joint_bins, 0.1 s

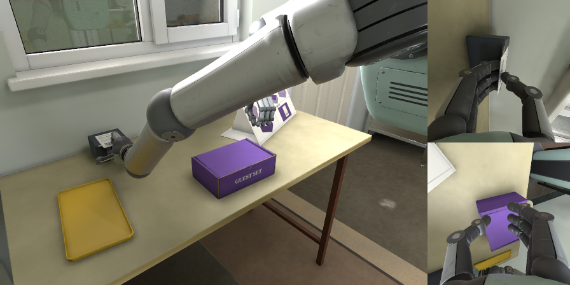R joints 101 10 -130 74 -53 43 -18, 543 -58 147, -32 19 -93, -94 4 34, 29, tips 0 -24 144, 23 24 146, 0 23 146, -23 24 146. L joints 59 28 -121 36 33 -17 -70, 837 364 73, 98 -1 -21, 21 -1 98, 0, tips 0 13 145, 23 -5 147, 0 -5 147, -23 -7 146. Torso joints 770. Base. Camera -101 609 544, 72 -52 -46, -60 -80 -2

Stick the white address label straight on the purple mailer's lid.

128 128 128 128 128 128 128 64 128 128 128 128 128 128 128 128 128 128 128 128 128 128 128 128 128 128 128 0 128 124 126 128 129 127 128 129 127 128 127 127 128 128 128 128
